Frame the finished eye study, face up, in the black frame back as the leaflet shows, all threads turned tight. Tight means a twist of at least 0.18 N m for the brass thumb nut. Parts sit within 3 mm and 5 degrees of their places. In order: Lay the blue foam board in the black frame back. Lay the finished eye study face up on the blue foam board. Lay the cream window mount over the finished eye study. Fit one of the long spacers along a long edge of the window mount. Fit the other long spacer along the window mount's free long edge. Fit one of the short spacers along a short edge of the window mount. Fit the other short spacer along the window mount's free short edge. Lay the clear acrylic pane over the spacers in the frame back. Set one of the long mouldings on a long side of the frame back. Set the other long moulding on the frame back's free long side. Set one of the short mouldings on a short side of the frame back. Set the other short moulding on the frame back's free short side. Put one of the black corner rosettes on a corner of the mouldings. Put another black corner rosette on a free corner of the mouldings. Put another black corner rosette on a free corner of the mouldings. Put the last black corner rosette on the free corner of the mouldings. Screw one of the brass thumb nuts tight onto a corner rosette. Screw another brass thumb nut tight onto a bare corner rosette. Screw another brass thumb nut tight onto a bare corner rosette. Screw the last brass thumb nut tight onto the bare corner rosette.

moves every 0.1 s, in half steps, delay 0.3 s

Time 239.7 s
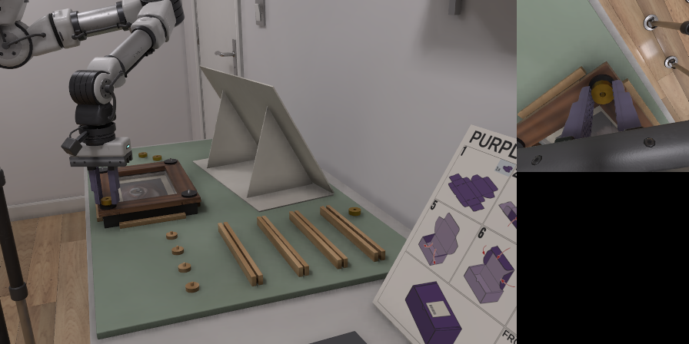C518 R419597503500600501401500513023e442504582

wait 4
R498502502
hold
hold
hold
R500500500500454500500
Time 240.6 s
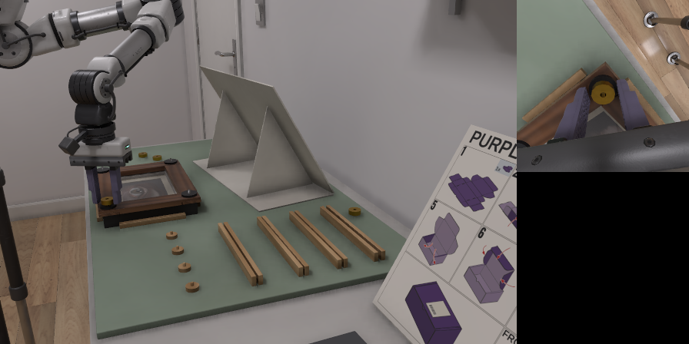C518 R419596503500600501401500516033e442504582

R500500500500408500500
R500500500500384500500
R500500500500382500500
R500500500500382500500
R500498500500382500500
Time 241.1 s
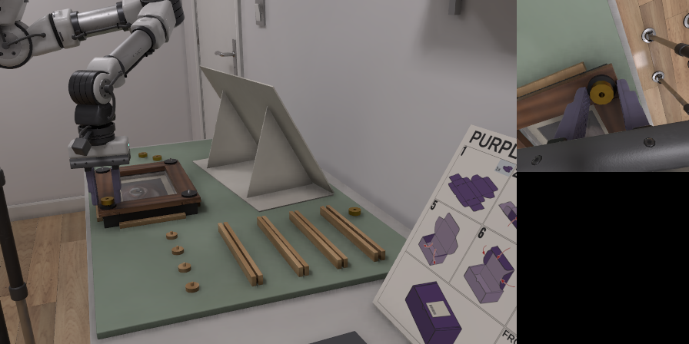C518 R419597503499600501403500475033e442504582

R500498500500382500500
R500500500500382500500
R500502500500384500500
R500500500500384500500
R500500500500382500500
